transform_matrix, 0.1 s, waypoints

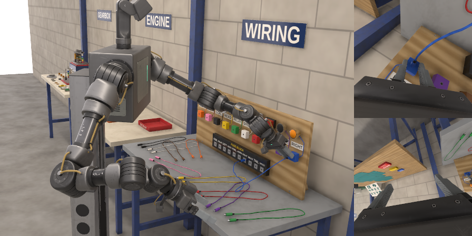R 448 -474 233, 80 22 -57, -27 96 0, 110. L 789 147 210, 70 16 -69, -54 76 -37, 30. Base. Camera 479 -1631 865, -12 96 -27, 99 13 3
right matrix: -0.545 -0.266 0.795 0.448 -0.152 0.964 0.218 -0.474 -0.825 -0.002 -0.566 0.233; gripper: 0.110
left matrix: -0.461 -0.540 0.705 0.789 -0.635 0.755 0.163 0.147 -0.620 -0.372 -0.691 0.210; gripper: 0.030
base: 0.000 0.000 0.000

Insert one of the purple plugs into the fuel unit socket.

right matrix: -0.543 -0.264 0.797 0.447 -0.142 0.964 0.223 -0.474 -0.828 0.008 -0.561 0.233
left matrix: -0.459 -0.541 0.705 0.771 -0.635 0.754 0.165 0.135 -0.621 -0.372 -0.690 0.230
